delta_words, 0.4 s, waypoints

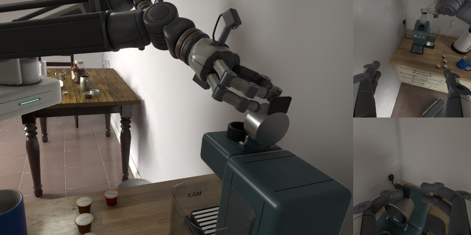R 141 102 371, 67 35 -66, -68 -8 -73, 31, tips 0 -24 129, 12 23 131, -12 23 131. L -32 85 838, 41 60 -69, -85 -2 -53, 126, tips 0 75 145, 12 -74 147, -12 -74 147. Camera 423, 2 34 94, 100 -7 0

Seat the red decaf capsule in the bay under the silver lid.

R left 27 down 3 away 26 tipaway 1 ccw 6 tipleft 7 open 16t500491501i500508500m500508500 L right 0 tipaway 0
